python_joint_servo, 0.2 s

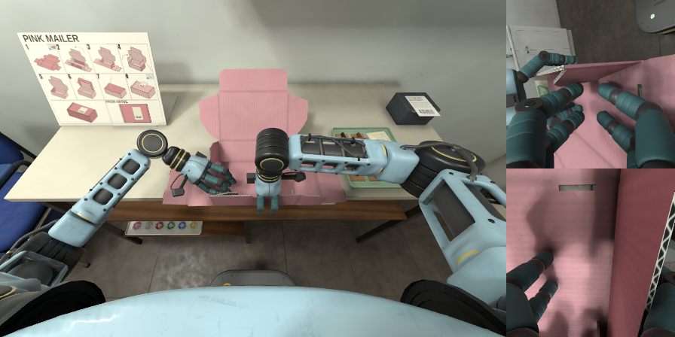R joints 69 28 -86 115 68 -92 -95, 364 -37 774, 4 0 -100, -100 -1 -4, 78, tips 19 -47 131, 19 47 131, -19 48 131, -19 -47 131. L joints 20 40 -30 107 97 -83 -70, 378 76 799, -23 -78 -57, 16 55 -82, 14, tips 18 15 131, 19 -15 131, -19 -15 131, -19 15 131. Torso joints 592. Base. Head 0 56. Camera 120 0 1280, 56 0 -83, 0 -100 0
right.servo_j([1.200, 0.488, -1.498, 2.015, 1.187, -1.611, -1.652])
right.gripper.move(0.078)
right.move_thumb(0.019, -0.047, 0.131)
right.move_index(0.019, 0.047, 0.131)
right.move_middle(-0.019, 0.048, 0.131)
right.move_ring(-0.019, -0.047, 0.131)
left.servo_j([0.350, 0.696, -0.520, 1.860, 1.692, -1.447, -1.226])
left.gripper.move(0.014)
left.move_thumb(0.018, 0.015, 0.131)
left.move_index(0.019, -0.015, 0.131)
left.move_middle(-0.019, -0.015, 0.131)
left.move_ring(-0.019, 0.015, 0.131)
torso.move(0.592)
base.move(0.000, 0.000, 0.000)
head.move(-0.001, 0.980)

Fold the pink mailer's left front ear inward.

right.servo_j([1.186, 0.479, -1.500, 1.970, 1.218, -1.603, -1.687])
right.gripper.move(0.076)
right.move_thumb(0.019, -0.044, 0.131)
right.move_index(0.019, 0.047, 0.130)
right.move_middle(-0.019, 0.047, 0.131)
right.move_ring(-0.019, -0.046, 0.132)
left.servo_j([0.254, 0.783, -0.413, 1.902, 1.734, -1.372, -1.168])
left.gripper.move(0.015)
left.move_thumb(0.018, 0.014, 0.131)
left.move_index(0.019, -0.017, 0.132)
left.move_ring(-0.019, 0.015, 0.132)
torso.move(0.591)
